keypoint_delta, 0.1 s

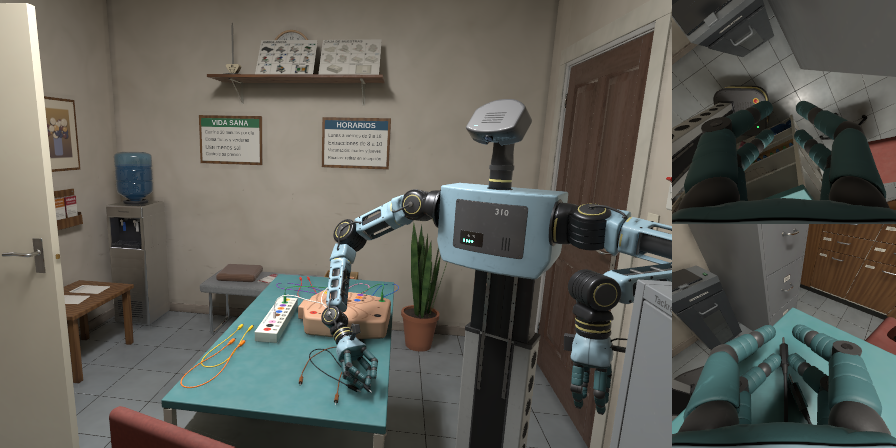R 97 644 1084, 40 43 -81, -89 -4 -46, 17, tips 18 -16 132, 19 17 131, -19 12 131, -19 -11 131. L 513 486 765, 8 99 -6, -62 1 -78, 24, tips 19 20 131, 19 -20 131, -19 -20 131, -19 20 131. Base. Camera 693, 0 19 98, 100 -2 0

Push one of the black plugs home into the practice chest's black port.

R507444517499519510499501498t500500500i500500500m500487494r500513494 L500500500i500500500m500500500r500500500 B500500500
